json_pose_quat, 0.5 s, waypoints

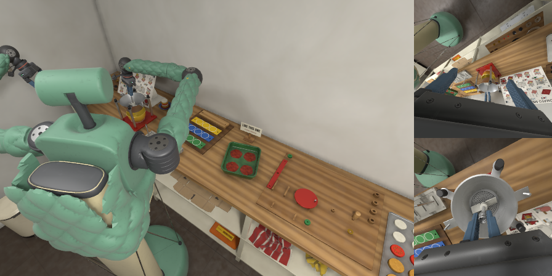R 757 250 247, -10 7 -99, 61 79 0, 17. L 519 640 423, 12 -41 -90, 96 29 0, 110. Base. Camera -454 -516 1098, 70 13 -70, 17 -99 -1
{"right": {"position": [0.757, 0.250, 0.247], "rotation": [0.057, -0.323, -0.944, -0.019], "gripper": 0.017}, "left": {"position": [0.519, 0.640, 0.423], "rotation": [0.174, 0.583, 0.782, -0.131], "gripper": 0.110}, "base": [0.000, 0.000, 0.000]}

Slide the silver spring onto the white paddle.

{"right": {"position": [0.757, 0.250, 0.235], "rotation": [0.079, -0.323, -0.943, -0.027], "gripper": 0.001}}
